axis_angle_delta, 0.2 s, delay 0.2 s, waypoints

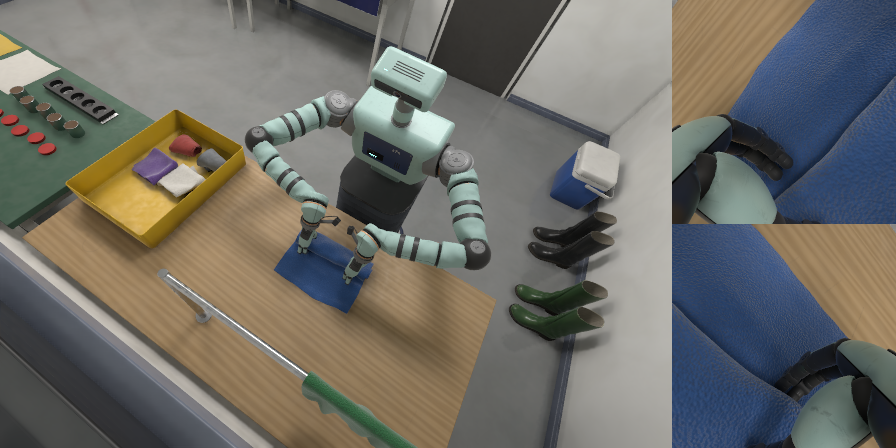R 484 -71 835, -34 0 -94, 94 -1 -34, 45, tips 13 10 104, 18 68 105, 4 69 105. L 486 109 834, -34 0 -94, -94 1 34, 46, tips 12 -10 104, 18 -69 105, 4 -68 105. Base. Camera 928 199 1832, -49 -20 -85, -53 84 10

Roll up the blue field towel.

right position: -0.6 0.0 2.6; rotation: 0.06 -1.00 -0.01 3.1; gripper: 5.6; thumb: 0.0 -0.4 0.0; index: 0.0 0.5 0.0; middle: 0.0 0.4 0.0
left position: -0.6 0.1 2.6; rotation: -0.03 -1.00 -0.01 3.4; gripper: 5.6; thumb: 0.0 0.4 0.0; index: 0.0 -0.4 0.0; middle: 0.0 -0.5 0.0
base: 0.0 0.0 0.0
